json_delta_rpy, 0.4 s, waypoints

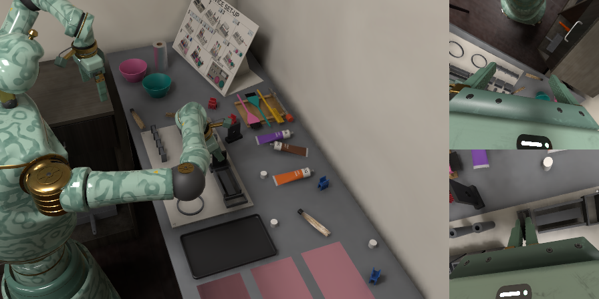R 602 -199 60, 40 -12 -91, -31 -95 0, 7. L 341 76 288, 0 0 -100, 0 100 0, 110. Base. Camera -38 -1074 1160, 43 57 -70, 80 -60 0

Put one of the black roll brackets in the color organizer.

{"right": {"position": {"x": 0.1, "y": -0.9, "z": -3.5}, "rotation": {"roll": 0.2, "pitch": 1.1, "yaw": 0.0}, "grip": 0.23}, "left": {"position": {"x": 0.6, "y": -0.3, "z": -0.2}}}
